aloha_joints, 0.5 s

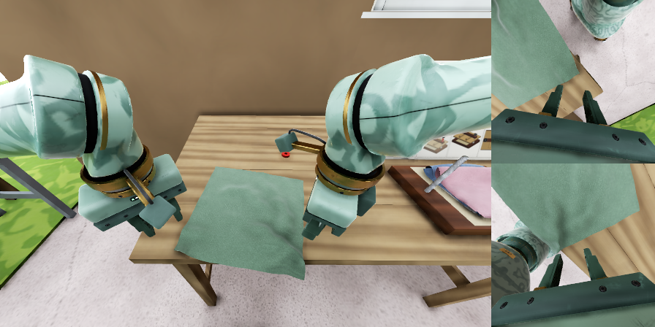R joints 143 40 -102 134 141 -95 61, 396 -133 85, 4 1 -100, 85 -53 3, 41. L joints 118 40 -78 133 146 -122 -12, 408 136 85, 6 -1 -100, -53 84 -4, 39. Torso joints 141. Base. Head -3 41. Camera 248 -4 358, 75 -4 -66, -5 -100 0
[2.065, 0.706, -1.357, 2.319, 2.547, -2.123, -0.206, 0.35, 2.488, 0.697, -1.787, 2.346, 2.460, -1.659, 1.060, 0.37, 0.141, 0.000, 0.000, 0.000, -0.050, 0.721]

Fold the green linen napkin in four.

[2.106, 0.716, -1.307, 2.274, 2.613, -2.162, -0.317, 0.38, 2.465, 0.795, -1.705, 2.280, 2.497, -1.801, 0.699, 0.40, 0.141, 0.000, 0.000, 0.000, -0.050, 0.721]
